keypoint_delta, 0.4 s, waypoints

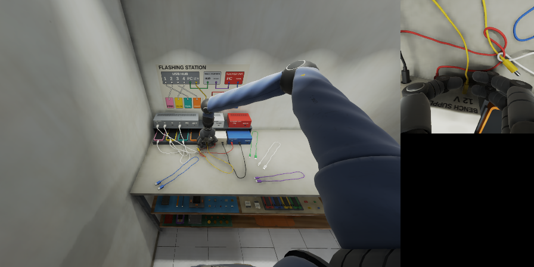R 50 739 730, 0 100 8, -99 1 -15, 17, tips 0 -21 159, 15 19 160, -15 19 160. Base. Camera 760, 0 65 76, 100 0 0

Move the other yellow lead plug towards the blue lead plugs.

R488465466494498525488498510t500499500i500501500m500500500 B500500500
